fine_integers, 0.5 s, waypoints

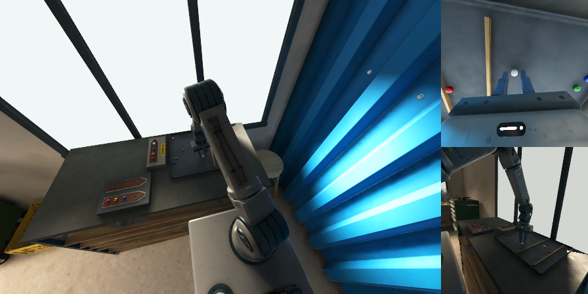R 563 106 31, 0 0 -100, -21 98 0, 26. Base. Camera -2 132 770, 62 -15 -77, -24 -97 0
56254,10629,3125,3273,-31225,-48,2600,0,0,0

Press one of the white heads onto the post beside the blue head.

56189,10631,1848,3274,-31243,-37,2600,5,1,1
